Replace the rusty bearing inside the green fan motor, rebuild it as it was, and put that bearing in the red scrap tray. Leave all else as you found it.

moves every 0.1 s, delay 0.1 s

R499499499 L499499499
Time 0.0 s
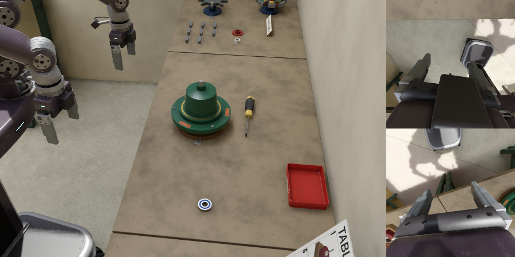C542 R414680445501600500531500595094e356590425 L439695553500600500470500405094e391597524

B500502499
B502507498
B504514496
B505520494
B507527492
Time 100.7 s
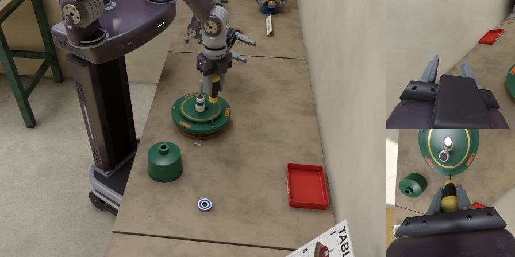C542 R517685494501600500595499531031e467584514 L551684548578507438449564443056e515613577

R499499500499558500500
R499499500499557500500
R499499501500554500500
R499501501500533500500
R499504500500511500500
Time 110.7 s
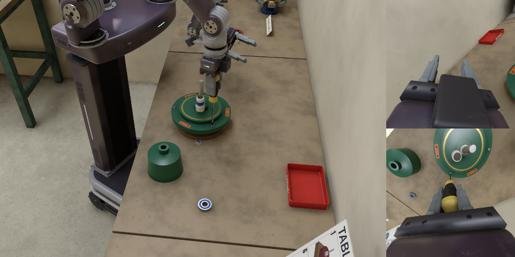C542 R517684493501600501565499576031e466584514 L551684548578507438449564443056e515613577

R500499501500558500500
R499499501500558500500
R499498501499557500500
R499498500499558500500
R500499500500558500500
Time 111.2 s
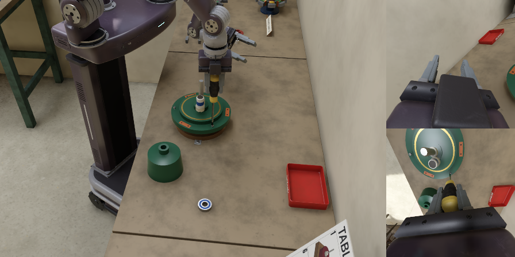C542 R517684494501600499597499477031e467584515 L551684548578507438449564443056e515613577

R500500500500554500500
R499502500499533500500
R499504501499512500500
hold
hold
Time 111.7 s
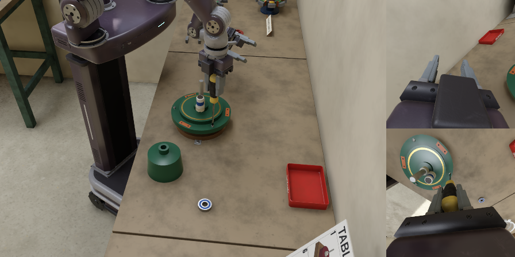C542 R517685494500600498573499432031e467584515 L551684548578506438449564443056e515613577

hold
R498502500501475500500
R498502500501450499500
R498502500500441499500
R499502501500440500500
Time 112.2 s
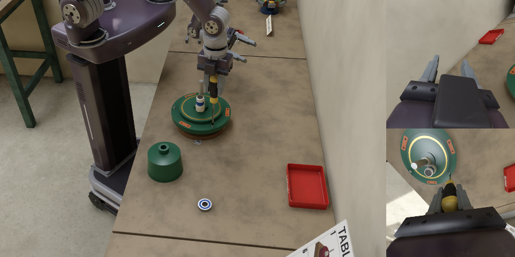C542 R517685494502600500598498483031e467584515 L551684548578506438449564443056e515613577

R499502500500439500500
R498502500500440500500
R498502500499440500500
R498502500499440500500
R498502500499439500500
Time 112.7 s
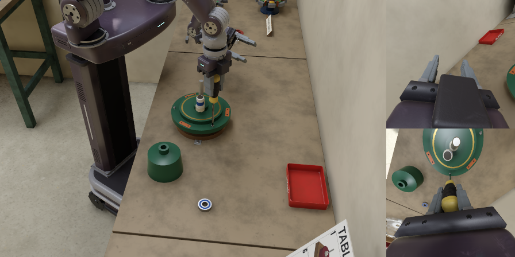C542 R517685494502600501559498581031e467584514 L551684548578506438449564443056e515613577

R498502499500439500500
R499502499500440500500
R499502499499441500500
R498502500499440499500
R499502499499439499500
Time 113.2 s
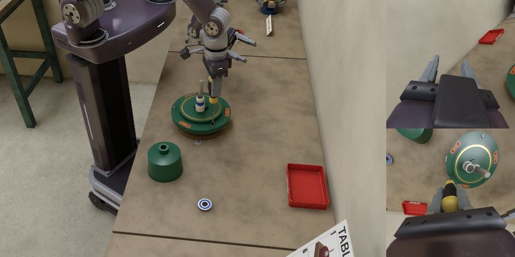C542 R517685494500600502453498588031e467585514 L551684548578506438449564443056e515613577

R499502499500440499500
R499502499500440499500
R499502499499440499500
R500502500499440499500
R500502500499440499500
